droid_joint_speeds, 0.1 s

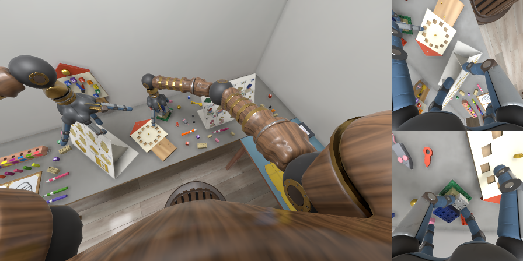R joints -1 68 -88 59 69 -80 -1, 737 141 74, 1 0 -100, 48 88 1, 25, tips 0 -21 177, 115 0 177, 0 23 178, -116 0 177. L joints 79 98 -91 134 95 -83 81, 484 363 343, 0 0 -100, -89 -46 0, 39, tips 0 29 179, 146 0 158, 0 -30 179, -144 0 159. Torso joints 390. Base. Camera 103 -8 857, 48 -9 -87, -18 -98 0

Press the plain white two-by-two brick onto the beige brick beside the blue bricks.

[0.01, -0.02, 0.00, 0.01, -0.01, 0.01, 0.01, 0.95, 0.000, 0.000, 0.000, 0.000, 0.000, 0.000, 0.000, 0.000, 0.000, 0.000, 0.000, 0.000, 0.00, 0.00, 0.00, 0.00, 0.00, 0.00, 0.00, 0.80, 0.000, 0.000, 0.000, 0.000, 0.000, 0.000, 0.000, 0.000, 0.000, 0.000, 0.000, 0.000, 0.000, 0.000, 0.000, 0.00]
